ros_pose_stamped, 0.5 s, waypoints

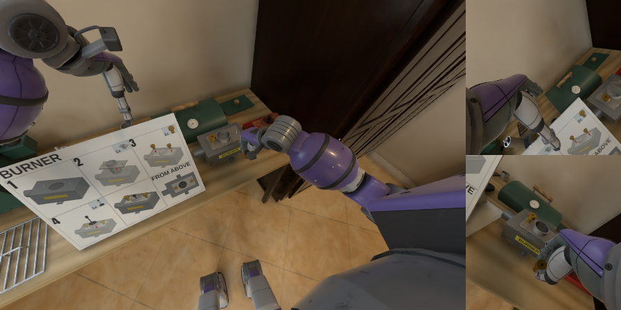R 432 -157 96, 0 -1 -100, 97 24 0, 17, tips 15 29 124, 25 61 126, 6 61 125, -10 41 58. L 493 141 333, 0 0 -100, -100 0 0, 96, tips 15 12 123, 21 -106 124, 4 -106 125, -13 -107 122. Base. Head -14 56. Camera 116 -18 580, 54 -14 -83, -25 -97 0
right_pose: {position: {x: 0.4318, y: -0.1575, z: 0.0960}, orientation: {x: 0.618, y: 0.786, z: -0.002, w: 0.002}}
right_gripper: {position: 0.0173}
right_thumb: {thumb_x: 0.0154, thumb_y: 0.0287, thumb_z: 0.1241}
right_index: {index_x: 0.0246, index_y: 0.0614, index_z: 0.1261}
right_middle: {middle_x: 0.0063, middle_y: 0.0607, middle_z: 0.1250}
right_ring: {ring_x: -0.0097, ring_y: 0.0407, ring_z: 0.0578}
left_pose: {position: {x: 0.4926, y: 0.1407, z: 0.3333}, orientation: {x: -0.707, y: 0.707, z: 0.000, w: 0.000}}
left_gripper: {position: 0.0960}
left_thumb: {thumb_x: 0.0151, thumb_y: 0.0120, thumb_z: 0.1231}
left_index: {index_x: 0.0211, index_y: -0.1057, index_z: 0.1242}
left_middle: {middle_x: 0.0040, middle_y: -0.1062, middle_z: 0.1253}
left_ring: {ring_x: -0.0125, ring_y: -0.1069, ring_z: 0.1215}
base: {forward: 0.0000, left: 0.0000, turn_left: 0.000}
head: {pan: -0.252, tilt: 0.974}

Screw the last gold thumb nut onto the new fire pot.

right_pose: {position: {x: 0.4931, y: -0.1543, z: 0.1349}, orientation: {x: 0.494, y: 0.869, z: -0.003, w: 0.000}}
right_gripper: {position: 0.0024}
right_thumb: {thumb_x: 0.0173, thumb_y: 0.0483, thumb_z: 0.1181}
right_index: {index_x: 0.0214, index_y: 0.0484, index_z: 0.1221}
right_middle: {middle_x: 0.0058, middle_y: 0.0532, middle_z: 0.1220}
right_ring: {ring_x: -0.0102, ring_y: 0.0421, ring_z: 0.0562}
left_pose: {position: {x: 0.4928, y: 0.1407, z: 0.3330}, orientation: {x: -0.707, y: 0.707, z: 0.000, w: 0.000}}
base: {forward: 0.0001, left: 0.0000, turn_left: 0.000}
